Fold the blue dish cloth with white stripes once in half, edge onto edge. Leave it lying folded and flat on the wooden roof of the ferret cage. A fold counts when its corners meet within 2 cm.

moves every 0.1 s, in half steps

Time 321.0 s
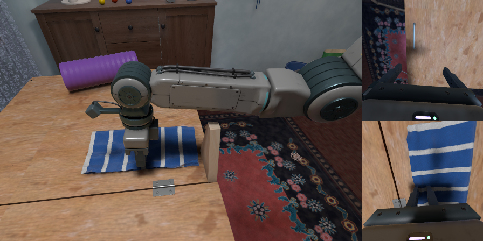C540 R473603335493600500491499600023e568553334 L472554184500600500491500600110e556534192

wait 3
R502488499
R502474499
R503450498
R505428493500500500517
R511408481498500501500
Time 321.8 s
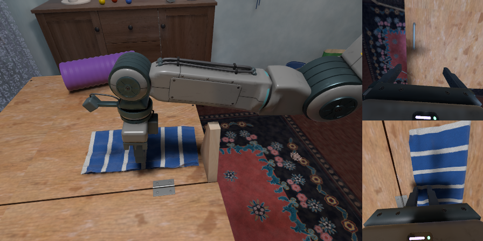C540 R473599334493600500491499600023e568553335 L472554184500600500491500600110e556534192

R515396470500500503532
R519390462498500504500
R522394460499500506537
R520412467
R516438475
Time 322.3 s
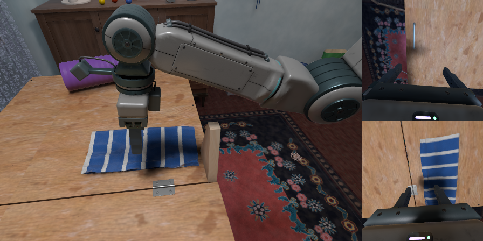C540 R476577328490599500491499600060e567553333 L472554184500600500491500600110e556534192

R509464485
hold
hold
hold
hold
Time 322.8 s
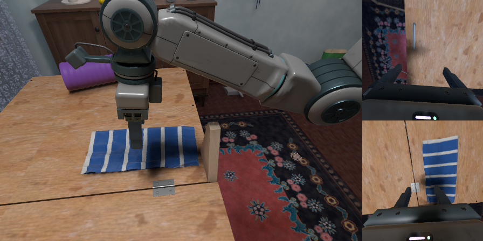C540 R477572326490599500491499600060e567553332 L472554184500600500491500600110e556534192

hold
hold
hold
hold
hold
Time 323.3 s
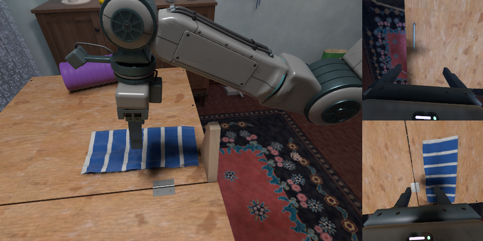C540 R477572326490599500491500600060e567553332 L472554184500600500491500600110e556534192

done
